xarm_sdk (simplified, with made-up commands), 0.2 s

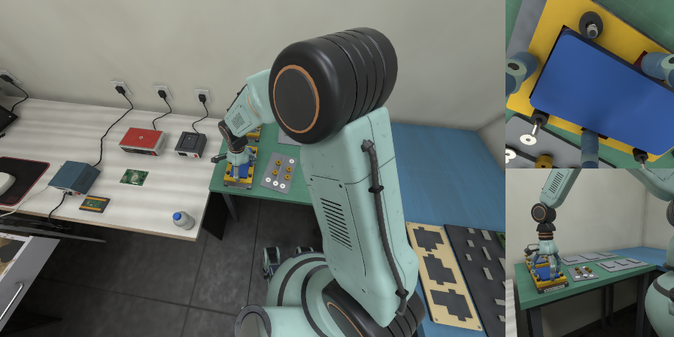R 399 264 866, 1 0 -100, 99 -15 1, 93, tips 0 -55 147, 47 27 147, -47 27 147. Base. Camera 39 210 1503, 49 0 -87, -1 -100 0
arm.set_servo_cartesian([399.0, 263.5, 866.2, 179.2, 0.0, 81.4])
arm.set_gripper_position(559)
arm.move_thumb(0.0, -55.2, 146.8)
arm.move_index(47.2, 27.2, 146.9)
arm.move_middle(-47.2, 27.2, 146.8)
base.move(0.0, 0.0, 0.0)

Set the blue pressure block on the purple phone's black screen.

arm.set_servo_cartesian([399.0, 263.5, 875.2, 179.1, 0.0, 81.4])
arm.set_gripper_position(555)
arm.move_thumb(0.0, -54.6, 147.3)
arm.move_index(47.2, 27.1, 146.8)
arm.move_middle(-47.2, 27.3, 146.8)
